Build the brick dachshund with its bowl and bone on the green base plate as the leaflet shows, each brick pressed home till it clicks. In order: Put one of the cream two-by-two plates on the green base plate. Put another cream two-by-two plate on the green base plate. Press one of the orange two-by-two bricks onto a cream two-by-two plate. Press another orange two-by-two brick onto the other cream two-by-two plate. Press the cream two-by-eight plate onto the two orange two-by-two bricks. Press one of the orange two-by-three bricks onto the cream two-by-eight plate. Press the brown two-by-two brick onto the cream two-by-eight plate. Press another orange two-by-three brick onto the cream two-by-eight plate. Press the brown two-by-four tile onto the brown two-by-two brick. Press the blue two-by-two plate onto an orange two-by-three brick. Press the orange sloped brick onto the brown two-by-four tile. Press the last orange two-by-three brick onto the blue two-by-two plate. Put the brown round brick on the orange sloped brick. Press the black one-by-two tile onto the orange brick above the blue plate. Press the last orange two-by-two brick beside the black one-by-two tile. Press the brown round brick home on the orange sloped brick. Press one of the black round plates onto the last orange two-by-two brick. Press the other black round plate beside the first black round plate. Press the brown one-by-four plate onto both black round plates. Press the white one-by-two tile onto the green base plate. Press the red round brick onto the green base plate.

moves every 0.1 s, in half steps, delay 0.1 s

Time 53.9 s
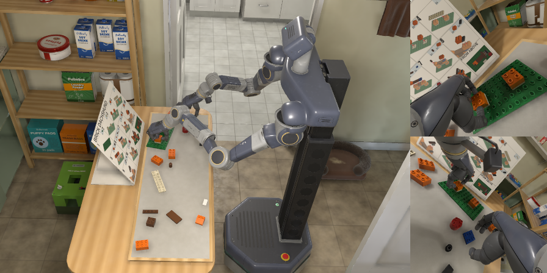C542 R494831655499600500400499497042t515518624i523576626m506575625r490540566l479539560e575815700 L457839617500600500598500479016t516475606i517432607m507455563r490457556l478459551e531800549

hold
L502504496t500498499i500503499
L502500496t500501500i500501500
L501498497t500502500i500499500
L502494496i500498500
L503480493500498500500
L504466485500496500500
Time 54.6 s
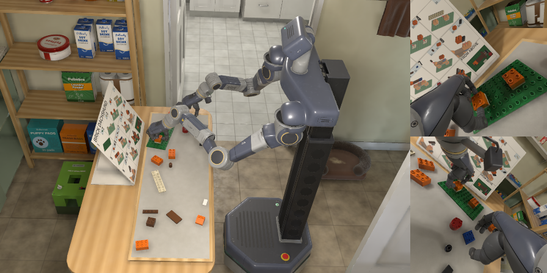C542 R493832655499600500400499497042t515518624i523576626m506575625r490540566l479539560e575815700 L457839617500600500598500479019t517477606i517430607m507455563r490457556l478459551e530800549

L506470457500490500500m500501502r500501501l500501501
L509486425500484500500m500501505r500500503l500501504e512510450
L510498405500480500500i500500501m500502507r500501504l500501503
L512502399500476500500m500501507r500503505l501501505
L512502399500472500500m500500506r500502505l501501504
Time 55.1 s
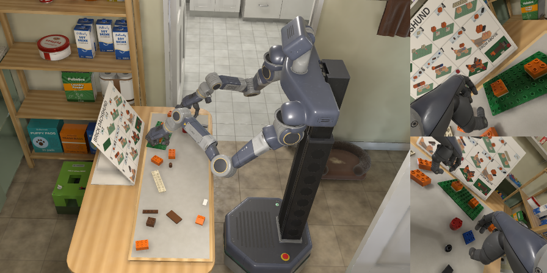C542 R494831655499600500400499497042t515518624i523576626m506575625r490540566l479539560e575815700 L458834600500600500600500492018t517477606i517430608m507457569r490458560l478460554e533802540

L512502402500470500500r500501505l501501504
L510502403500470500500r500500502l500500502e529516461
L512502402499470498500r500500502e527514462
R502500499 L512504402499472498500l500500501e528514466
L511504407500476500500e530514469
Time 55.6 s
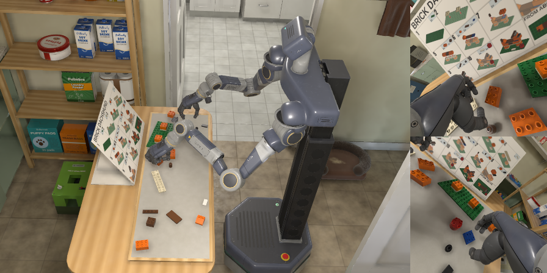C542 R494832655499600500400499497042t515518624i523576626m506575625r490540566l479539560e575815700 L461835573500600500598500520018t517477606i517430608m507456574r490460565l478461559e542808528

L508502417498480501500e527510472
L509502428499484498500
L508504445499490498500
L507506461500494500500
L502504479
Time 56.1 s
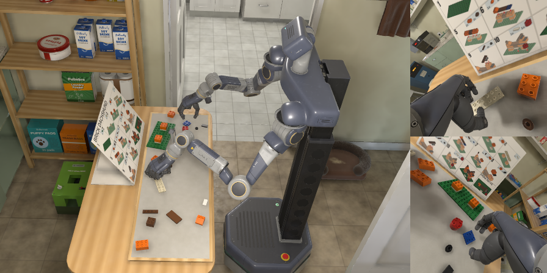C542 R494832655499600500400499497042t515518624i523576626m506575625r490540566l479539560e575815700 L463836554500600500594500534018t517477606i517430608m507456574r490460566l478461560e549811521

hold
hold
L503500501
hold
L501508502
L501518502498498501500
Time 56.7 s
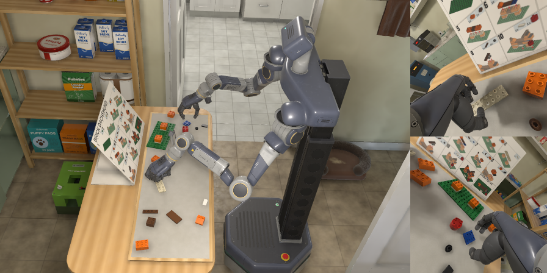C542 R493832655499600500400499497042t515518624i523576626m506575625r490540566l479539560e575815700 L463837552500600500594500535018t517477606i517430608m507456574r490460566l478461560e550812520

L502524503
L501522502
L501516502
L502510499
hold
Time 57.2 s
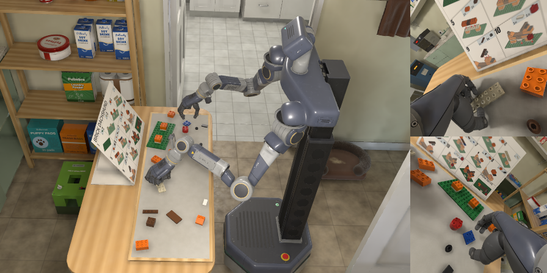C542 R493832655499600500400499497042t515518624i523576626m506575625r490540566l479539560e575815700 L463843553500600500593500536018t517477606i517430608m507456574r490460566l478461560e552814522

L502500499
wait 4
L503498501
hold
hold
Lt501496500i500504500
Lt501495500i500505500
Li501505500
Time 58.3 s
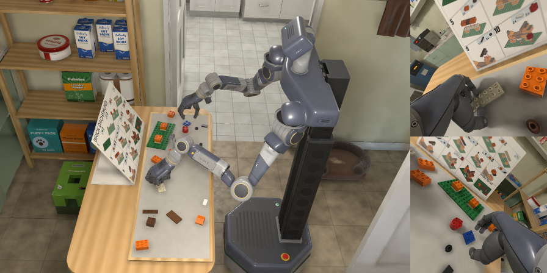C542 R493832655499600500400499497042t515518624i523576626m506575625r490540566l479539560e575815700 L463843553500600499593500536015t517475606i517432608m507456574r490460566l478461560e552814522

Li500505500
Lt500498500i500505500
Lt500498500i500499500
Lt500497500
Lt500500499i500503499
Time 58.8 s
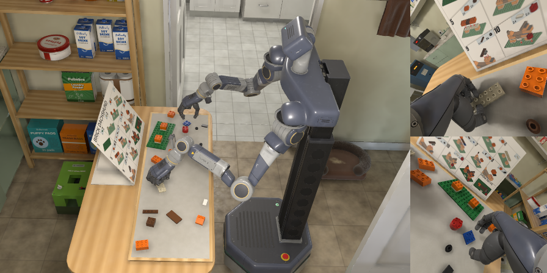C542 R494832655499600500400499497042t515518624i523576626m506575625r490540566l479539560e575815700 L463843553500600500593500536009t517470607i518437608m507456574r490460566l478461560e552814522

Lt500498498i501507498m500500498r500500498l501500498
Lt500498500i500503500m500500501r500500501l501500500
Lt500498500i500500499m500500501r500500501
Lt501496498i501503498m500500499r500500499l500500499
L500496500t501495498i501504498m500500497r500500497l500500497
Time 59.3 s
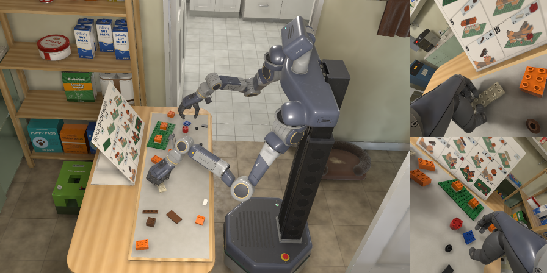C542 R494832655499600500400499497042t515518624i523576626m506575625r490540566l479539560e575815700 L463843553500600500593500536008t517470607i518438608m507457574r490460566l479461560e552814522

L501476502i501505498m500500497
L503456508500502500500m500500497r500500497l501499497
L500452539500508500500m500500497r500500497e469476504
L499460572500514500500m500500497r500500497l501499498e460474516
L499472596500518500500m500500497r500500497l500500498e457476530
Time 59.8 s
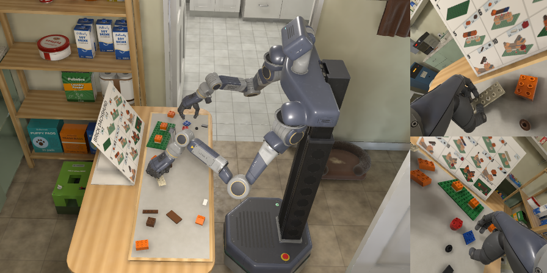C542 R494831655499600500400499497042t515518624i523576626m506575625r490540566l479539560e575815700 L463835559500600499595500532007t518469607i518438608m507456569r490460561l479460555e548811522

L497484604500522500500e459480539
L497490607500524500500m500500497r500499497l500500498e461480542
L498492606500526500500e463480545
L498492606500526500500e467478547
L498494606503526501500m500499498r499499499l500499499e469476551
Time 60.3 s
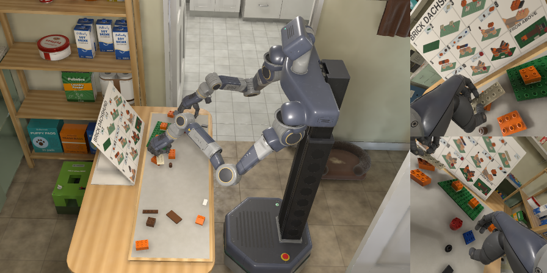C542 R493832655499600500400499497042t515518624i523576626m506575625r490540566l479539560e575815700 L461831587500600499599500511007t518469607i518438608m507456565r490459557l479460552e538805532

L497494607503526501500e471476552
L497496604501526502500e471474557
L498496602500524500500r500498499l500499499
L497494597500520500500
L498496584501516502500
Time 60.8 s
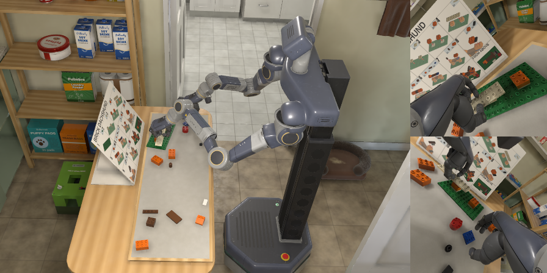C542 R493832655499600500400499497042t515518624i523576626m506575625r490540566l479539560e575815700 L460830616501600499599499488008t518469607i518438608m507455563r490457556l478458551e530798547

L501500568501512502500
L501510540
L499518520503504501500
L501514504
hold
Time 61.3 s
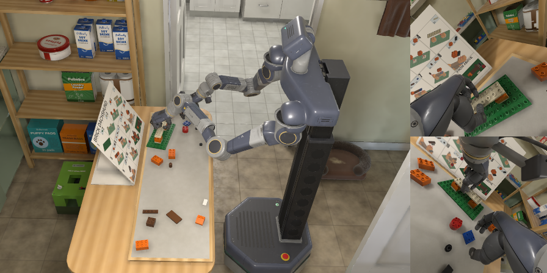C542 R494832655499600500400499497042t515518624i523576626m506575625r490540566l479539560e575815700 L459833630500600500598499479008t518469607i518438608m507455563r490457556l478458551e528795559

L503498498
hold
hold
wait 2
L501498497
hold
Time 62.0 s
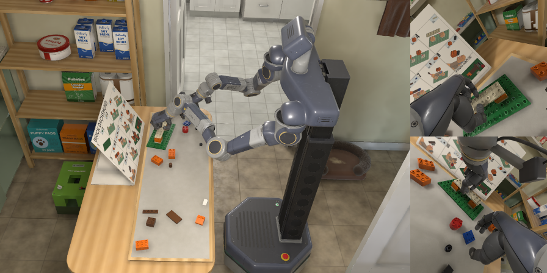C542 R493832655499600500400499497042t515518624i523576626m506575625r490540566l479539560e575815700 L459833630500600500598500479008t518469607i518438608m507455563r490457556l478458551e528795558

hold
L503498498
hold
L502498496
L501498494497502499500
L501500494
L502500496500502500500
L503502498
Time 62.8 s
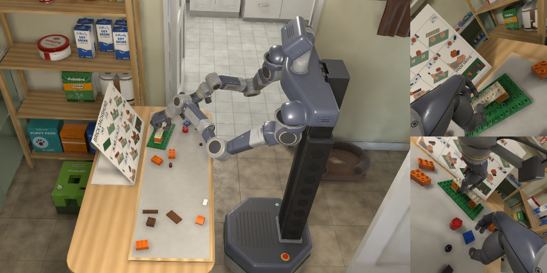C542 R493832655499600500400499497042t515518624i523576626m506575625r490540566l479539560e575815700 L459833629500600499598499479008t518469607i518438608m507455563r490457556l478458551e528795558

L503502498
L502504496
hold
hold
L502504499t500496498i500503499
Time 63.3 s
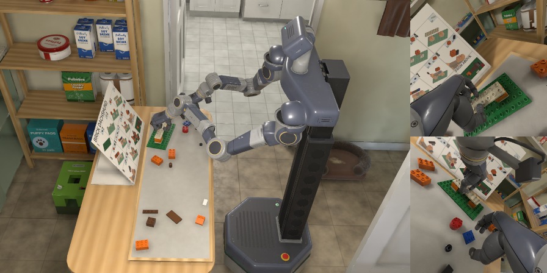C542 R494832655499600500400499497042t515518624i523576626m506575625r490540566l479539560e575815700 L459834629500600499598500478008t518469607i518438608m507455563r490457556l478458551e528796558

L502508499i500504499m500500501r500501501l501501501
L502516496
L502526496t501495498i501505499
L502532496499500498500l500499500
L502538496i501505499m500500499r500499499
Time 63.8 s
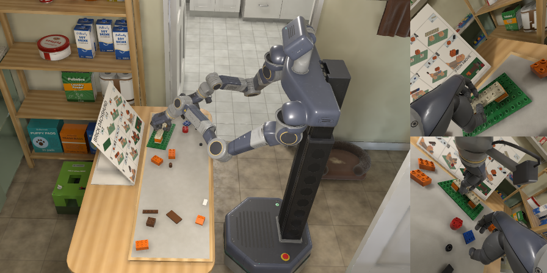C542 R494831655499600500400499497042t515518624i523576626m506575625r490540566l479539560e575815700 L459835629499600500597501478008t518469606i518437607m507455564r490458557l479459552e529796558

hold
hold
hold
L502516496t500498500i500503500
L502502496t500500501i500501500e494492499
L502498496t500502500i500499500
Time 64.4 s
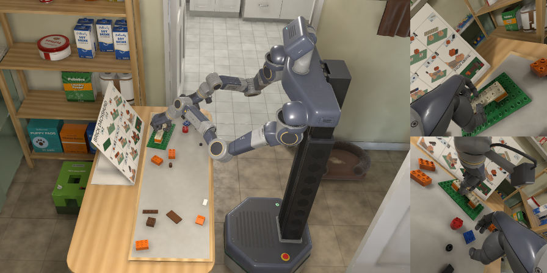C542 R494832655499600500400499497042t515518624i523576626m506575625r490540566l479539560e575815700 L459835629499600500597501477008t518469606i518437607m507455563r490457556l478458551e529796558

L502494496t500503500i500497500
L504478492t500505499i500495500
L505462479t499505500i499494500m500501503r500501502l500501501
L504470446i499496501m500501506r500500504l501502505
L503488413t499502501i499497501m500500506r500501504l500501503
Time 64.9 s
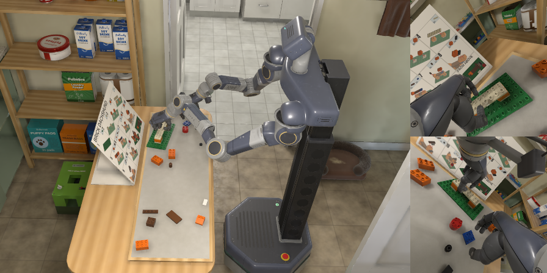C542 R493832655499600500400499497042t515518624i523576626m506575625r490540566l479539560e575815700 L459831627500600499598499478015t517475605i518433607m507456564r490457557l478458552e528795556

L502500394m500500506l501502503e518526421
R500498493 L502502391m499500505r500503504l501502503e524524422
R497498478 L504504390m499500504r500502504e530524428
R490498458 L502504391r500501504l500500502e534524433
R482498435502500499500 L502504391m500500501e535522439
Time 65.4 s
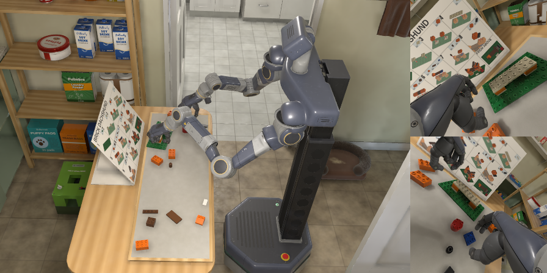C542 R493831653499600500400499497042t515518624i523576626m506575625r490540566l479539560e574815700 L460830600500600499598500478018t517476606i517430608m506456573r490460563l479462557e534802536

R475498415 L502502391500498500500r500500502l500500501e538518442
R473498402 L502502391l500500501
R474498399e418480452 L502502391
R474496399e420474448 L502504391
R472496400e426474439 L502502391
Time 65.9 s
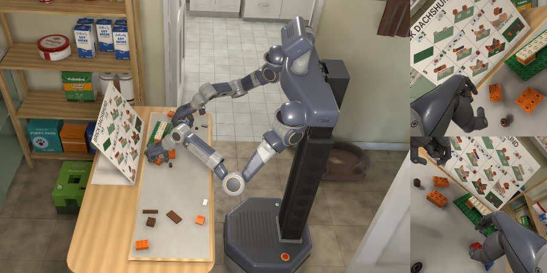C542 R486831631500600501400500497042t515518624i523576626m506575625r490540566l479539560e554811691 L460832571500600500598500479018t517476606i517430608m506456574r490460566l479461559e545807521

R472498400e434474434 L503502393
R474498403e442474431 L503502393
R478496413e453474435 L502504391
R480498426 L501502392
R484502443 L502502394
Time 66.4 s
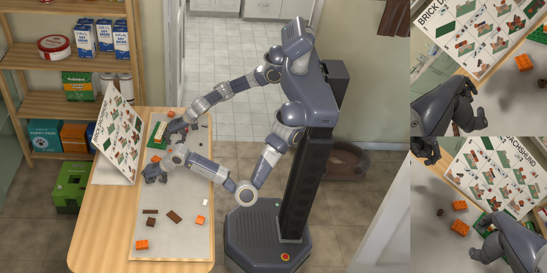C542 R479831604500600501400500497042t515518624i523576626m506575625r490540566l479539560e537804673 L460833541500600500598500479018t517476606i517430608m506456574r490460566l479461559e554808510

R490506461 L503502396500498500500
R496502481 L503502396e515486473
L504500397e512482472
L504500407e507482478
R502500503 L502502423e503484483
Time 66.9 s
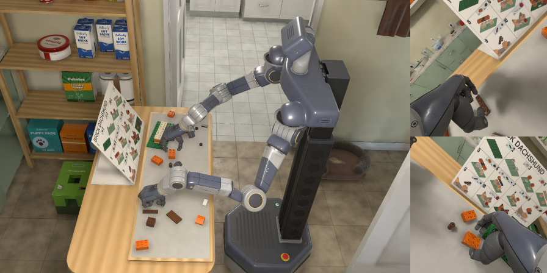C542 R476831595500600501400500497042t515518624i523576626m506575625r490540566l479539560e533801665 L460834511500600500598500479018t517476606i517430608m506456574r490460566l479461559e559805503

L501504438e499486488
L502506457498500501500e500490493
L501502477
hold
hold
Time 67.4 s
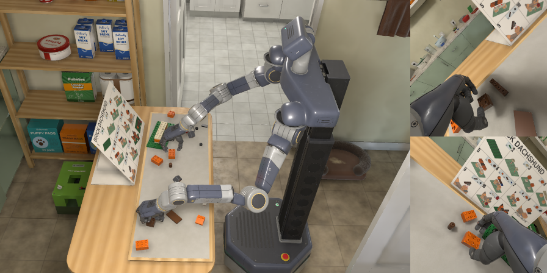C542 R476832595500600500400500497042t515518624i523576626m506575625r490540566l479539560e533801665 L461835496500600500598500479018t517476606i517430608m506456574r490460566l479461559e560802500

hold
hold
hold
R502498503 L503500505
L503500508
R501498504
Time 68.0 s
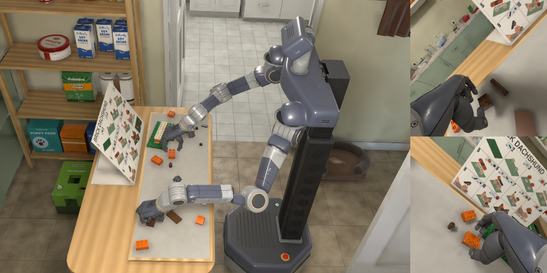C542 R476832595500600500400500497042t515518624i523576626m506575625r490540566l479539560e533801666 L461835496500600499598500479018t517476606i517430608m506456574r490460566l479461559e560802500

hold
hold
R501510504
R499524506
R501530504
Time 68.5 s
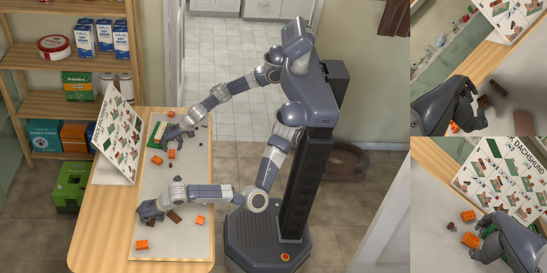C542 R475832595500600500400500497042t515518624i523576626m506575625r490540566l479539560e534802666 L461835497500600499598500479018t517476606i517430608m506456574r490460566l479461559e560803500

R501528504
R502520503
R502512503
hold
hold
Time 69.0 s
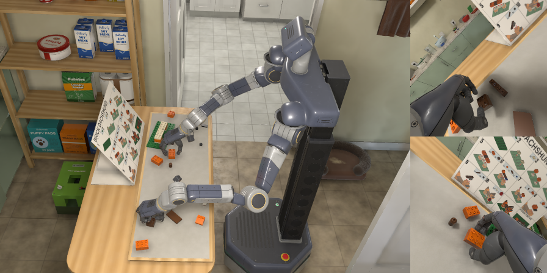C542 R475839596500600500400500497042t515518624i523576626m506575625r490540566l479539560e536805666 L461835497500600499598500479018t517476606i517430608m506456574r490460566l479461559e560803500

R503500501
R503500501499500498500
hold
hold
Rt500504500i500495500m500496500
Rt500505500
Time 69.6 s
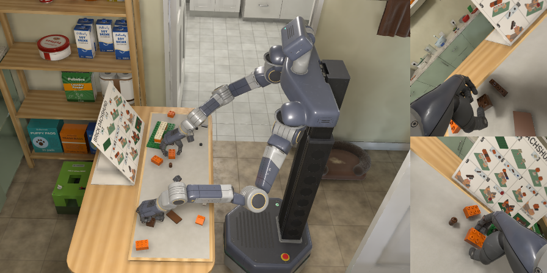C542 R475839596501600500400501497042t515518624i523576626m506575625r490540566l479539560e536805666 L461835497500600499598500479018t517476606i517430608m506456574r490460566l479461559e560803500

Rt500505500i500494500m500496500
Rt500504500i500494500m500496500
Rt500504500i500494500m500496500
Rt500504500i500494500m500496500
Rt500501500i500498500m501500500
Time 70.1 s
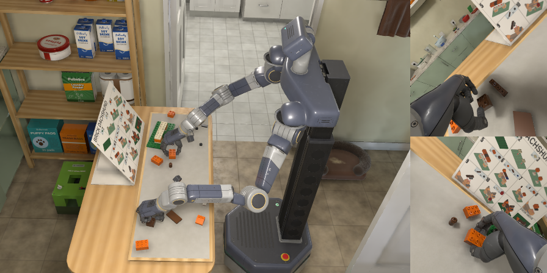C542 R475839596501600500400501497030t515523625i524567626m506569625r490540566l479539560e536805666 L461835497500600499598500479018t517476606i517430608m506456574r490460566l479461559e560803500

Rt501508498i500496498m500498499r500500499l500500499
Rt502515496i499493497m500495498r500500497l500500498
Rt502519495i499491497m499492497l501500497
R501494502t502517496i499490498r500500497
R501474502r500500497l501501497
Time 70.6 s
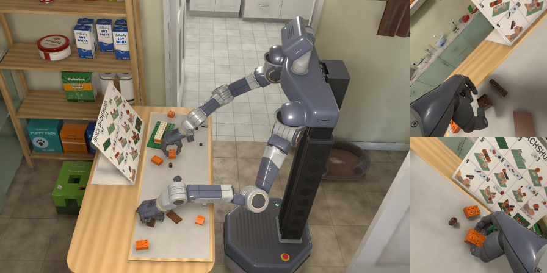C542 R475839596501600500400501497027t515525624i524567625m506568625r490540564l479539558e536805666 L461835497500600499598500479018t517476606i517430608m506456574r490460566l479461559e560803500

R497450507r500500497e482476503
R482436530500508500500i498490497r500500497l500500498e478468510
R464436554500516500500r500500497l500500498e479468515
R451456573500522500500e488476521
R444478580500524500500r500501498l500501498e493482522
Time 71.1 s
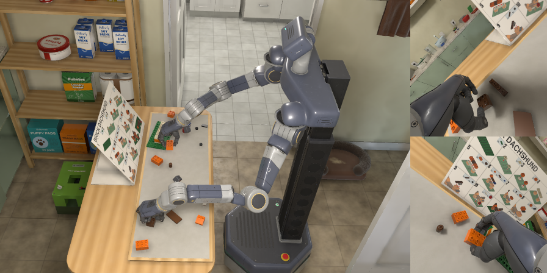C542 R471827601501600500400501503027t515525624i524566626m506567625r490540560l479539554e532799668 L461836497500600499598500479018t517476606i517430608m506456574r490460566l479461559e560803500

R448492575500520500500
R459500563500514500500
R475512542501510502500r499501499l500501499
R488520521
R497514509
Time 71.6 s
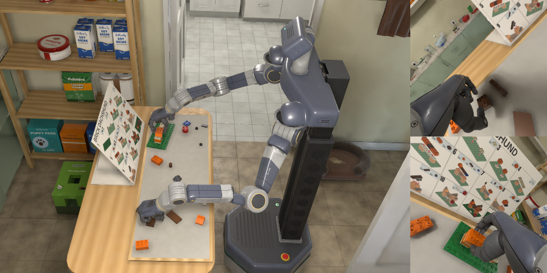C542 R458825619501600500402501519027t515525624i524566626m506567625r490541557l479541552e532797673 L460835497500600499598500479018t517476606i517430608m506456574r490460566l479461559e560803500

Rr500501499
hold
hold
R502502503500504500500
R501502504500506500500
R501502504500506500500
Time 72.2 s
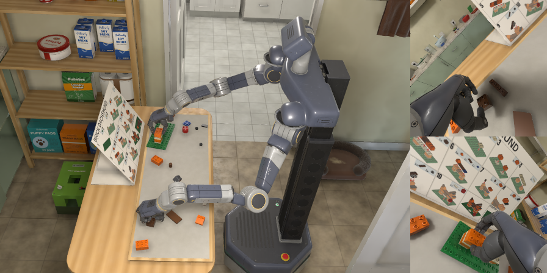C542 R458828620500600501402500520027t515525624i524566626m506567625r490542556l478541551e532797673 L461835497500600499598500479018t517476606i517430608m506456574r490460566l479461559e560803500

R502502503
R502504503
R501506502
hold
hold
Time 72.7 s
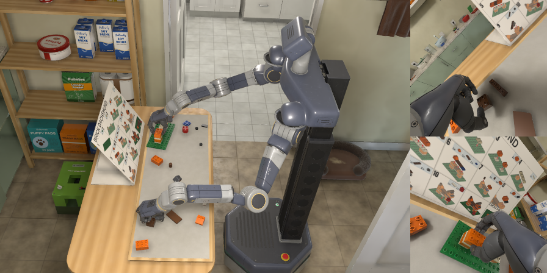C542 R457829620500600501403500523027t515525624i524566626m506567625r490542556l478541551e532798673 L461835497500600499598500479018t517476606i517430608m506456574r490460566l479461559e560803500

R503504501t502521494i499489497m500492498r500501500
R503510501t502527491i498486495m500489496
R503516501t503528490i498485495
R504524502t503529490i498484495m500488495 L501498502
R504530502499500498500m500488496r500500499
